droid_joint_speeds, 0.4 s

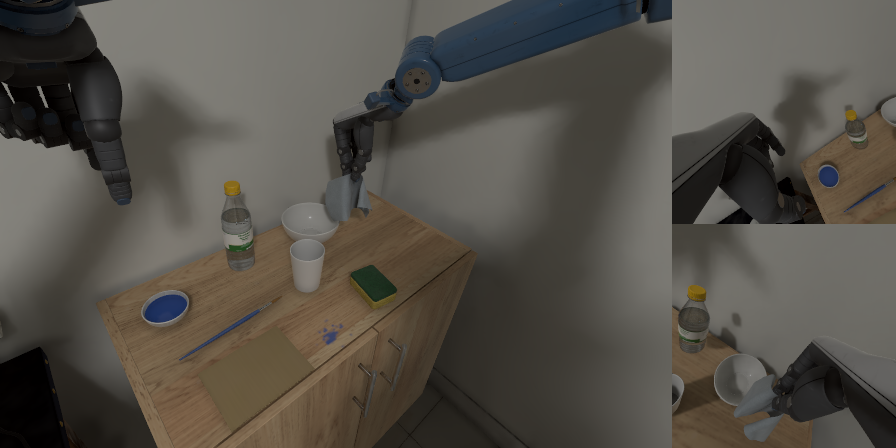R joints -48 138 26 88 100 -30 38, 867 -434 1003, -1 0 -100, 100 0 -1, 0, tips 21 54 178, 31 73 179, 6 70 178, -17 69 173, -39 73 155. L joints 86 23 -61 91 52 -99 55, 832 44 1156, 0 0 -100, -100 0 0, 53, tips 22 -15 177, 21 -117 178, 9 -62 106, -14 -57 94, -30 -55 85. Torso joints 328. Camera 369 98 1362, 58 -57 -58, -67 -74 6

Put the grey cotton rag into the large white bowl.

[-0.37, 0.25, 0.33, -0.37, 0.01, -0.10, 0.05, 1.00, 0.000, 0.000, 0.000, 0.000, 0.000, 0.000, 0.000, 0.000, 0.000, 0.000, 0.000, 0.000, 0.000, 0.000, 0.000, 0.00, 0.00, 0.00, 0.00, 0.00, 0.00, 0.00, 0.62, 0.000, 0.000, 0.000, 0.000, 0.000, 0.000, 0.000, 0.000, 0.000, 0.000, 0.000, 0.000, 0.000, 0.000, 0.000, 0.000]
